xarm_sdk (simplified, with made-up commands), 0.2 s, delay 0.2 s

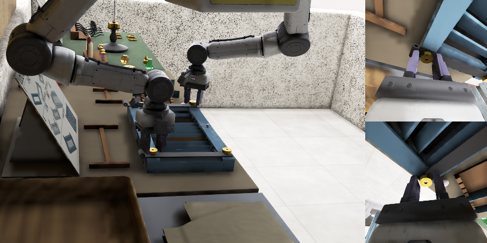R 400 -199 863, 0 0 -100, 77 64 0, 33. L 84 142 869, 1 0 -100, -9 -100 0, 33. Base. Camera -954 761 1412, 77 -53 -36, -53 -84 9
right.set_servo_cartesian([400.3, -199.0, 863.1, -179.9, -0.3, 129.7])
right.set_gripper_position(298)
left.set_servo_cartesian([83.9, 141.9, 868.7, -179.9, -0.4, -5.3])
left.set_gripper_position(297)
base.move(0.0, 0.0, 0.0)

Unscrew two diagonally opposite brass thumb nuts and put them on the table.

right.set_servo_cartesian([400.1, -198.6, 863.4, -179.9, 0.2, 93.5])
right.set_gripper_position(189)
left.set_servo_cartesian([84.5, 142.3, 868.5, -179.9, -0.2, -41.6])
left.set_gripper_position(189)
